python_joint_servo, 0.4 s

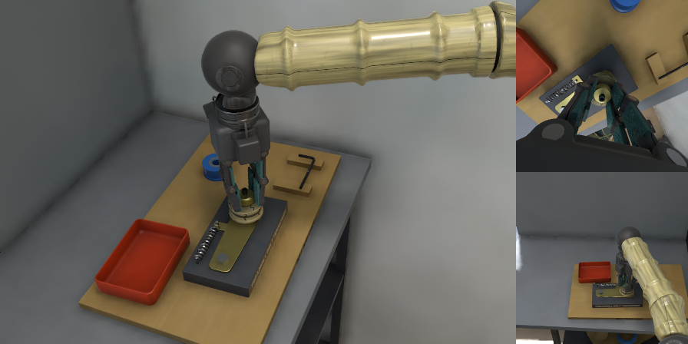R joints 106 4 79 77 -72 -85 -114, 764 216 99, 0 0 -100, 9 -100 0, 26. Torso joints 482. Camera 142 322 660, 75 -16 -64, -24 -97 -5
arm.servo_j([1.849, 0.074, 1.383, 1.350, -1.264, -1.476, -1.992])
arm.gripper.move(0.026)
torso.move(0.482)

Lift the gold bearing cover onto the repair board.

arm.servo_j([1.848, 0.075, 1.399, 1.345, -1.267, -1.493, -1.993])
arm.gripper.move(0.016)
